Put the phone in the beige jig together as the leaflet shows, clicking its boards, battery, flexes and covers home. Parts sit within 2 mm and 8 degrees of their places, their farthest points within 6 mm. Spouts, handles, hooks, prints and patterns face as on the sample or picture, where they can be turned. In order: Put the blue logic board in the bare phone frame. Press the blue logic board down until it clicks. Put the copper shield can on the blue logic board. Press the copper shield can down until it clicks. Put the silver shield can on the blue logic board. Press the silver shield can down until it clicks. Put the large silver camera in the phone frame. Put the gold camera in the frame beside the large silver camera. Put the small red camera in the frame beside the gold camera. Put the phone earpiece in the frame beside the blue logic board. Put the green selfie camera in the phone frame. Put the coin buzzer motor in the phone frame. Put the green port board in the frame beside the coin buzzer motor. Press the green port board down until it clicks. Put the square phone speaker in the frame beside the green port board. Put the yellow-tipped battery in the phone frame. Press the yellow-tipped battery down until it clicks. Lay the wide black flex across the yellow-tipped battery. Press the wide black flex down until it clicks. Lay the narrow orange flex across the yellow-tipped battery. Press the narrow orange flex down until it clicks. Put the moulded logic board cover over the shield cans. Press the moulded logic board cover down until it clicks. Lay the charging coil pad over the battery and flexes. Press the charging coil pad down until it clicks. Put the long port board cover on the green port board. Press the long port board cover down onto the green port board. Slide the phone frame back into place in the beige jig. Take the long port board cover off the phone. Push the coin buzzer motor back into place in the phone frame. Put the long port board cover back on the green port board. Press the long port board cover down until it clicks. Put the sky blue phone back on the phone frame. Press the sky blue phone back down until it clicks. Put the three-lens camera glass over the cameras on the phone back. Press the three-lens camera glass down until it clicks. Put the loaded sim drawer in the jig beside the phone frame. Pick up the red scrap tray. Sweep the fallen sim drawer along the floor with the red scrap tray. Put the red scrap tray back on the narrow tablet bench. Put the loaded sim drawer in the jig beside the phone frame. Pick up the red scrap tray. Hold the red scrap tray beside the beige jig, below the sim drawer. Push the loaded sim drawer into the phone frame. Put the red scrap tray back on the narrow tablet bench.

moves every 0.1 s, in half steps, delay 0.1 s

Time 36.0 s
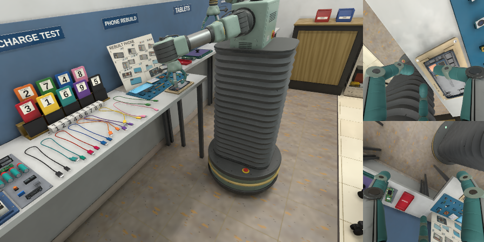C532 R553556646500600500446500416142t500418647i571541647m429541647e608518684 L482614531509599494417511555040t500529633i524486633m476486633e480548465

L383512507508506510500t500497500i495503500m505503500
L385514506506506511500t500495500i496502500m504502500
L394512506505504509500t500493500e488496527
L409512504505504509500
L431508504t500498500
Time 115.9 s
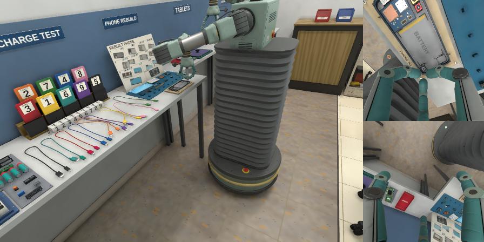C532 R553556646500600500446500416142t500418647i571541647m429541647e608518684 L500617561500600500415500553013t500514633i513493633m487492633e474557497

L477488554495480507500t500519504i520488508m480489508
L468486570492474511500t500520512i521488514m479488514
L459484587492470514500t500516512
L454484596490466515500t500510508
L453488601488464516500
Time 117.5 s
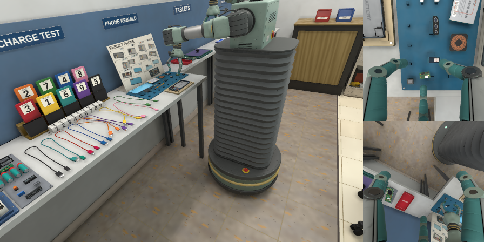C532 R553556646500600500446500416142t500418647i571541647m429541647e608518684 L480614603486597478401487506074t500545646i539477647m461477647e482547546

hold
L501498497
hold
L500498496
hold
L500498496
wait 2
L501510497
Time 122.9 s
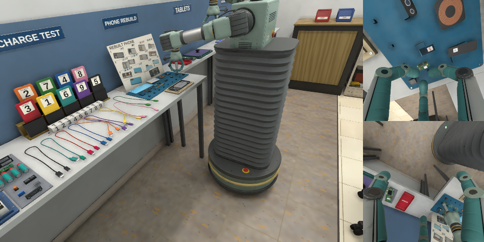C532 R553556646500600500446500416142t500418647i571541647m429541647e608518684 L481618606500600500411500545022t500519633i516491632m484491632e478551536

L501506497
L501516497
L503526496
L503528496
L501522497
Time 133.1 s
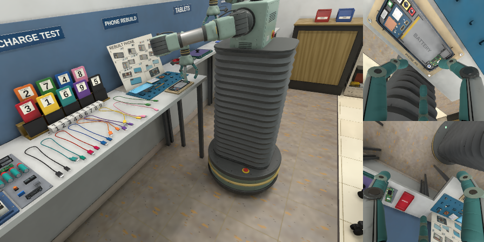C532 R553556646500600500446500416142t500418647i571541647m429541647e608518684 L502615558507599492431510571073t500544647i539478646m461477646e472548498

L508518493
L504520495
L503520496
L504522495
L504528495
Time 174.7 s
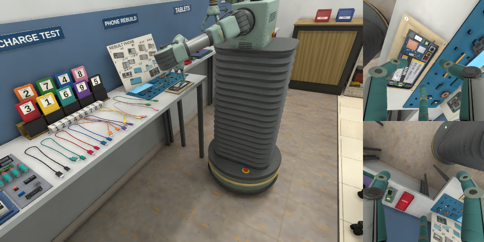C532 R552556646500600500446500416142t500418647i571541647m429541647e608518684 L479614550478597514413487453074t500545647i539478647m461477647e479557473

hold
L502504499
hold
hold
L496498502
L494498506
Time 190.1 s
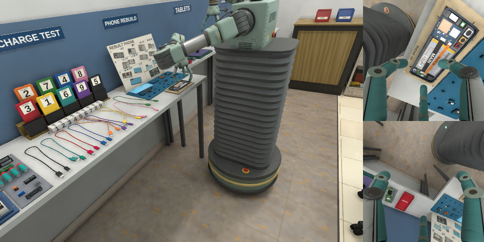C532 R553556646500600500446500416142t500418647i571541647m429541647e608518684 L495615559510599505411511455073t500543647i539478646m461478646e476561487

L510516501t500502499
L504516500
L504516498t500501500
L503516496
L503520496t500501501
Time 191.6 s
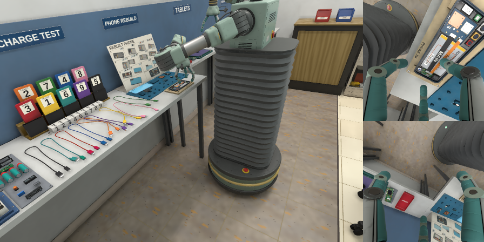C532 R552556646500600500446500416142t500418647i571541647m429541647e608518684 L497616560512599506411513455076t500547648i539478646m461478646e476563488

hold
Lt500499499
L502496499t500504499i503498500m497498500
L502490499t500512499i511493500m489493500
L502482499t500520500i518489500m482489500
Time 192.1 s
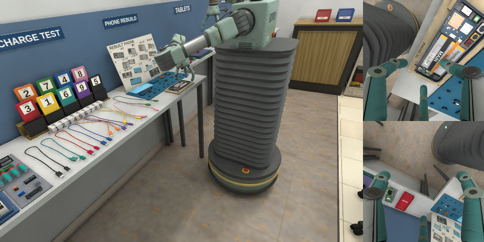C532 R552556646500600500446500416142t500418647i571541647m429541647e608518684 L497615560513599506412514456078t500548646i541477646m459477646e476563487

L502478499t500525500i522487500m478487500
L502478499t500522501i522487500m478487500
hold
Lt500509499
Lt500504499
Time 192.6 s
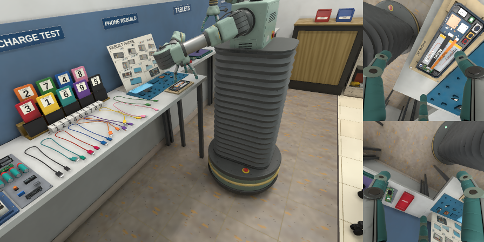C532 R553556646500600500446500416142t500418647i571541647m429541647e608518684 L497612560512599506411514456142t500578647i569460647m431460647e476561488

hold
hold
hold
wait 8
L484496493502508499500t500495500i497502500m503502500
L467494486502518499500t500487500i490506500m510506500
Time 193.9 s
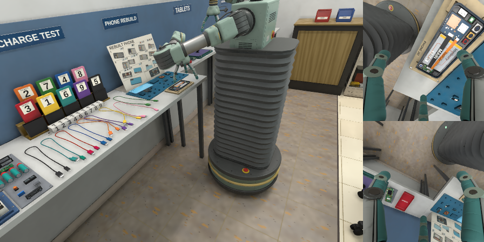C532 R553556646500600500446500416142t500418647i571541647m429541647e608518684 L497612560513599506411514456142t500582646i571459647m429459647e476561488

L445492478501530497500t500488500
L430490472501538497500t500490500i491505499m509505499
L418490467502544495500t500494500i491505499m509505499
L415490465502546495500t500495500i490506500m509506500
L415492465502546495500t500496500i490506500m510506500
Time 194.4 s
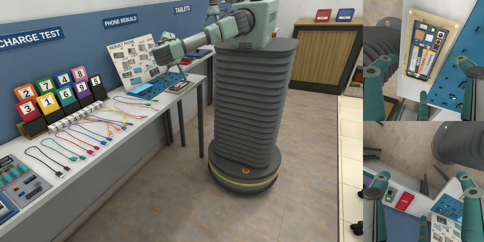C532 R552556646500600500446500416142t500418647i571541647m429541647e608518684 L482610554517598503403517482114t500566647i556468646m444468646e475554482

L415492465500546496500t500494500i489506500m511506500
L414496467500548496500t500493500i490506500m510506500
L414502467500548496500t500492500i491505500m509505500
L414506467500548496500t500492500i496503500m504503500
L415508467498548496500t500492500i497502500m504502500
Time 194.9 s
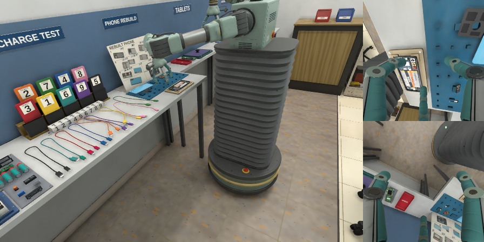C532 R552556646500600500446500416142t500418647i571541647m429541647e608518684 L464610547522598497404522515088t500557647i542475647m457475647e474547482

L418508467498546496500t500491500i498501500
L425508471498544496500t500501500i495502500m504502500
L439504476499536498500t500499499i494503499m506503499
L456502483499526498500t500499500i499501500m501501500
L478500489498514501500t500494500i498502500m503502500
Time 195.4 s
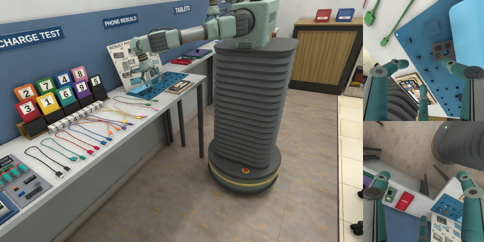C532 R552556646500600500446500416142t500418647i571541647m429541647e608518684 L444612539523597487417526549073t500549646i536479646m464479646e472542489

L493498495t500496500i503499500m497498500
Lt500498500
hold
L502498499i501499500
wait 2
L503508501
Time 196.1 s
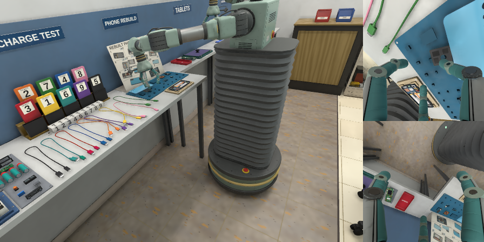C532 R552556646500600500446500416142t500418647i571541647m429541647e608518684 L442613538522597486418526552074t500545646i539478646m461477646e471541491

L503518501
L504524500
L504522498
hold
L502504499
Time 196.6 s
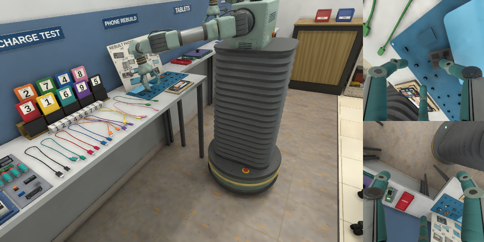C532 R552556646500600500446500416142t500418647i571541647m429541647e608518684 L442617538522597486418526552074t500545646i539478646m461477646e471544492

L507500496
L511500494
L513500491
L513500491
L515500490
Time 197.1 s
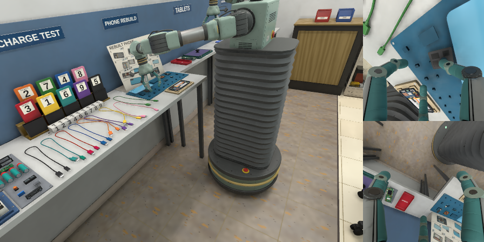C532 R553556646500600500446500416142t500418647i571541647m429541647e608518684 L443617538521597486418525552073t500544646i539478646m461477646e472544490

L514500492
L511500494
L507498496t500501501
L502490499
L498480501
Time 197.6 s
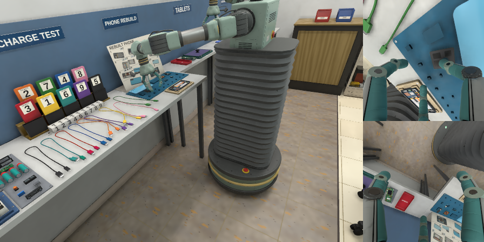C532 R552556646500600500446500416142t500418647i571541647m429541647e608518684 L445617536521597486418525552074t500545647i539478646m461477646e472544488

L496468502
L498464501
L502472499t500500499
hold
hold
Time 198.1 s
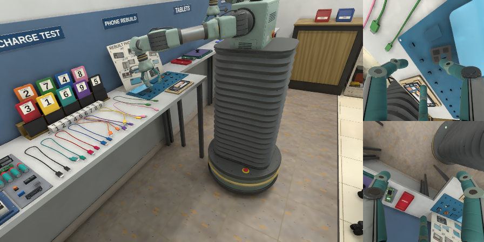C532 R552556646500600500446500416142t500418647i571541647m429541647e608518684 L444612537522597486418526552074t500545647i539478646m461477646e472541488

hold
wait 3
L498500501504504503500t500492500i493504500m507504500
L495502503506508506500t500488500i490506500m510506500
L490504503508512510500t500488500m510506500
L487506505509516513500t500497499i496502499m504503499
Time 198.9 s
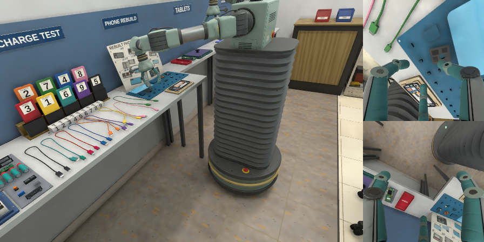C532 R552556646500600500446500416142t500418647i571541647m429541647e608518684 L444612537520597487419524554062t500539646i534481646m466480646e472541487

L482508508511518517500t500498500i498501500m501501500
L480508509515520519500t500498500i498501500m502501500
L481508506514520517500t500496500i496502500m504502500
L482508505515518515500t500499500i499501500m501500500
L487506505511514512500t500498499i496502499m504502499
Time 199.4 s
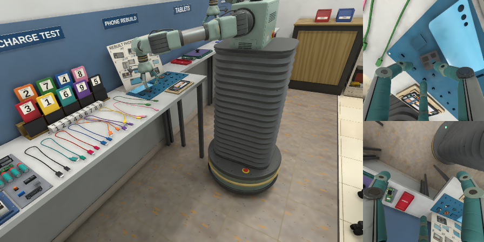C532 R552556646500600500446500416142t500418647i571541647m429541647e608518684 L439614539506600494426508567048t500532646i528484646m472484646e473543483

L492504502509510509500t500501501i501499501m499500501
L496500502505506504500t500501501
Li502499501
hold
hold
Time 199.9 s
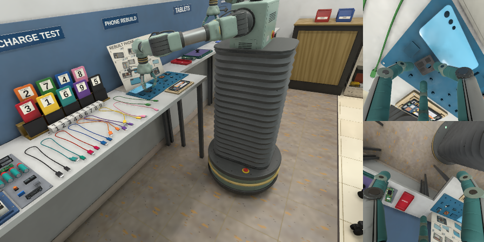C532 R552556646500600500446500416142t500418647i571541647m429541647e608518684 L436616540500600500431500573048t500532647i527484647m472484647e473544481

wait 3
L503508501
L503520501
L504524500
L504520500
hold
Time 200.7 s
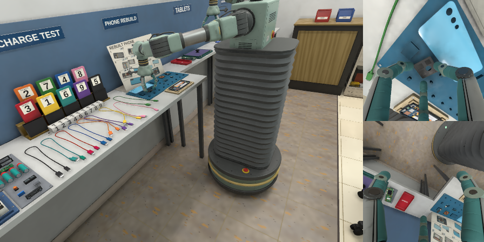C532 R552556646500600500446500416142t500418647i571541647m429541647e608518684 L436619540500600500431500572048t500532647i528484647m472484647e474546481

hold
L502498499
hold
hold
Lt500494500i495503500m505503500
hold
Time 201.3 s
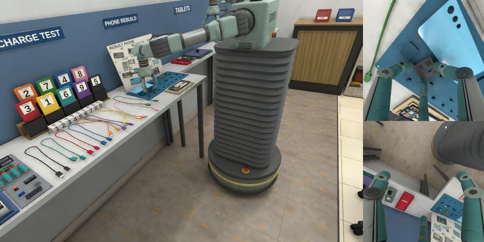C532 R552556646500600500446500416142t500418647i571541647m429541647e608518684 L437620540500600500431500572048t500532647i528484647m472484647e474547481

L502498499t500494500m505503500
Lt500494500i495503500m505503500
Lt500498499i497502499m503501499
Lt500497498i493503497m507503497
hold
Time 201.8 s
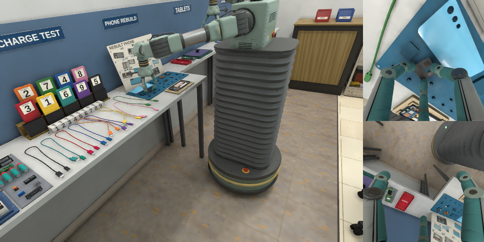C532 R553556646500600500446500416142t500418647i571541647m429541647e608518684 L437620540500600500431500573037t500525647i524487647m476487647e474547481

hold
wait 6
L502496499
L502492499
L502486499
L503480501
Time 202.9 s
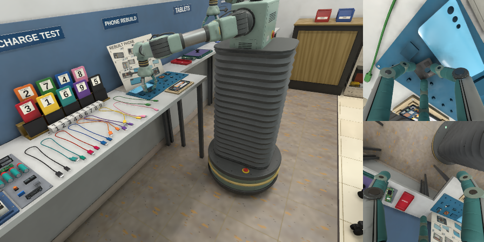C532 R552556646500600500446500416142t500418647i571541647m429541647e608518684 L436620540500600500431500573037t500525646i524488647m476488647e474547481

L503476501
L502474499
L502482499
hold
hold
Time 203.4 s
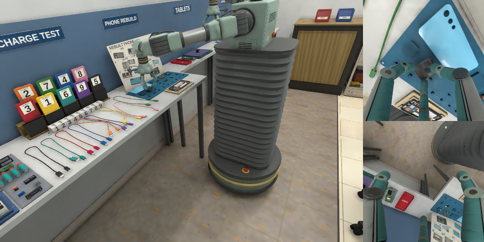C532 R552556646500600500446500416142t500418647i571541647m429541647e608518684 L437616540500600500431500573037t500525646i524488647m476488647e473544481

L517494498500496500500
L537492496500494500500
L561488494500492500500
L579486495500490500500
L597488495500486500500
L608490493500484500500
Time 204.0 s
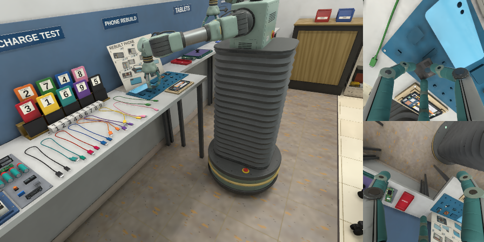C532 R552556646500600500446500416142t500418647i571541647m429541647e608518684 L446614540500600500428500569037t500525646i524488647m476488647e475544476

L614498492500484500500
L615502494500484500500
L605508495499486498500
L590510494499488498500
L568508495501490497500
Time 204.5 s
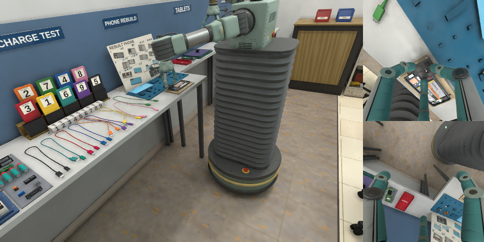C532 R552556646500600500446500416142t500418647i571541647m429541647e608518684 L469614539499600500420499560037t500525646i524488647m476488647e478546469

L550506495502492499500
L529502498
hold
hold
hold
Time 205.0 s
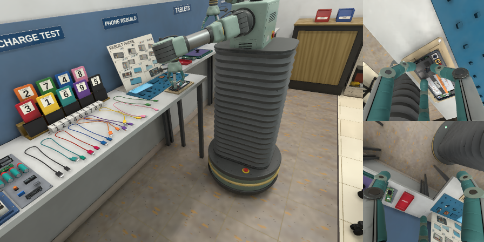C532 R552556646500600500446500416142t500418647i571541647m429541647e608518684 L482616538500600500416499555037t500525646i524488647m476488647e478548468

hold
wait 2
L502502499
L503508501500498500500
L503510501
L503508501
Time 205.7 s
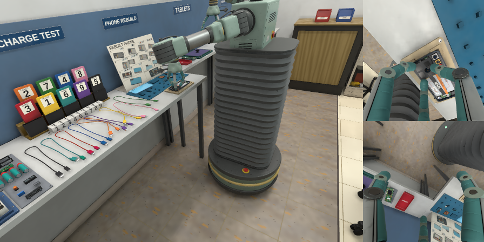C532 R552556646500600500446500416142t500418647i571541647m429541647e608518684 L482617538500600500416500555037t500525646i524488647m476488647e478549468

L502504499
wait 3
Lt500498499i494502498m506501498
Lt500502500i498500499m502499499
Lt500506501i502497500m498497500
Lt500507501i504496500m496496500
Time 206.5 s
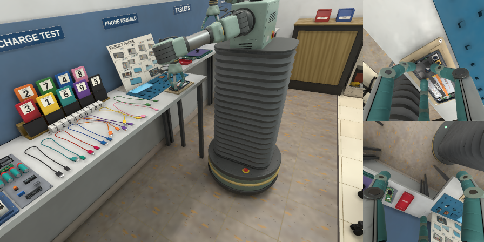C532 R552556646500600500446500416142t500418647i571541647m429541647e608518684 L482618538500600500416500554037t500525646i524488646m476488646e478550468

Li505496500m496496500
hold
Li503498501m499499500
Li500499500
L502496499i499500500
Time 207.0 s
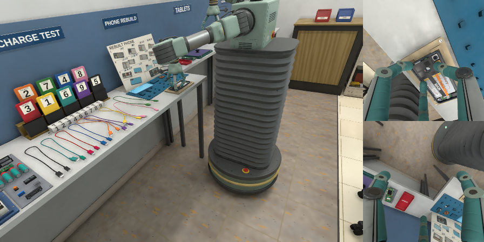C532 R552556646500600500446500416142t500418647i571541647m429541647e608518684 L482618538500600500416500554050t500532647i529483647m472483646e478550468

L502490499
L502486499
L502482499
L502484499
hold
hold
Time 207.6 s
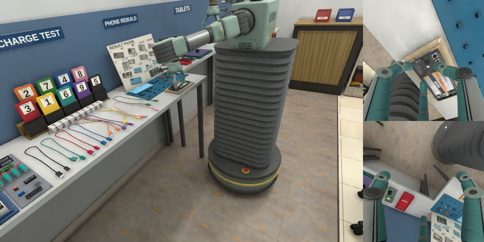C532 R552556646500600500446500416142t500418647i571541647m429541647e608518684 L482616538500600500416500554049t500532647i528483646m472483646e478548468

hold
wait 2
L516498491494500494500
L531500481490500485500
L536502478488500482500
L532506480489500483500
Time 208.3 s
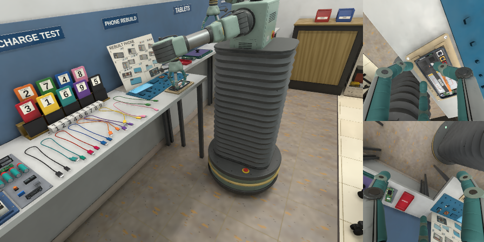C532 R552556646500600500446500416142t500418647i571541647m429541647e608518684 L485616536506600496416507554049t500532647i528483646m472483646e478548468

L523512487
L512516493
L505518497
L505522497499500498500
L507526496t500502501
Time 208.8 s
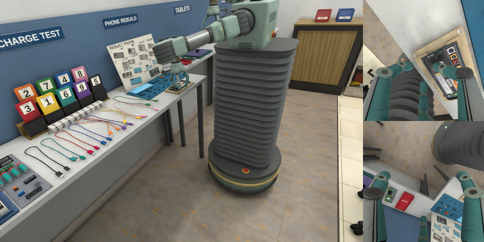C532 R553556646500600500446500416142t500418647i571541647m429541647e608518684 L488618534510599493417512554048t500531646i528483646m472483646e478549468

L509530495
L510530492t500505502
L511526492t500506503
L511512492t500508504
L510498492t500509505
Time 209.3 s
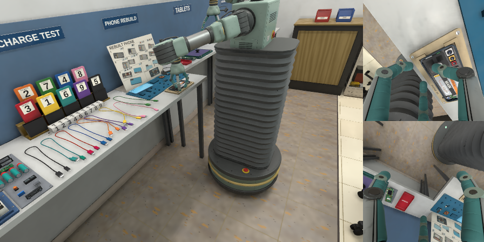C532 R553556646500600500446500416142t500418647i571541647m429541647e608518684 L487619535508600495416510554046t500528643i528483646m472483646e479550468

L508488493t500508505
L505480497t500507504
L502482499
Lt500499500
Lt500496498
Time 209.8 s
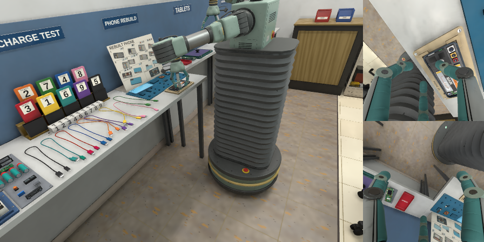C532 R552556646500600500446500416142t500418647i571541647m429541647e608518684 L488616534511599492417514554052t500537649i528483646m472483646e478549468

hold
Lt500497498
L500496500t500498499
L496488509t500495499i496503499m504503499
L488482525501500502500t500499500i499501500m502501500
L475482550502500504500t500497499i496502499m504502499
